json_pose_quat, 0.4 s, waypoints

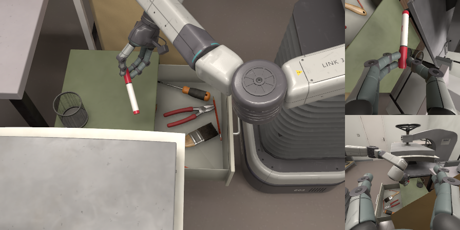R 593 -184 624, 19 97 -14, 98 -18 3, 126, tips 0 -75 146, 12 74 147, -12 74 147. L 693 117 321, 47 46 -76, 62 44 65, 12, tips 0 16 145, 12 -12 146, -12 -16 146. Camera 576 702 1157, -1 -47 -88, -100 1 0
{"right": {"position": [0.593, -0.184, 0.624], "rotation": [0.410, -0.575, -0.490, -0.511], "gripper": 0.126, "thumb": [0.000, -0.075, 0.146], "index": [0.012, 0.074, 0.147], "middle": [-0.012, 0.074, 0.147]}, "left": {"position": [0.693, 0.117, 0.321], "rotation": [0.114, 0.414, 0.841, 0.330], "gripper": 0.012, "thumb": [0.000, 0.016, 0.145], "index": [0.012, -0.012, 0.146], "middle": [-0.012, -0.016, 0.146]}}

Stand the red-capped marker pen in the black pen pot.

{"right": {"rotation": [0.410, -0.575, -0.491, -0.511]}, "left": {"position": [0.761, 0.130, 0.364], "rotation": [0.222, 0.221, 0.888, 0.337], "gripper": 0.000, "thumb": [0.000, 0.003, 0.140], "index": [0.012, -0.001, 0.142], "middle": [-0.012, -0.005, 0.142]}}
